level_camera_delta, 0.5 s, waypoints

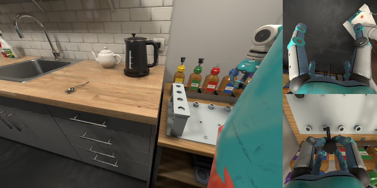R 476 235 438, 0 100 1, -51 0 86, 16, tips 0 -14 122, 15 0 123, 0 15 122, -14 0 122. L -530 124 -26, 0 100 0, 68 0 73, 126, tips 0 73 123, 73 0 123, 0 -73 123, -73 0 123. Base. Head -47 33. Camera 415, 0 54 84, 100 0 0

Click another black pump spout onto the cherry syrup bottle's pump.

R502401612501499499486t500511494i481500490m500481490r517500490 L500500500 B500500500
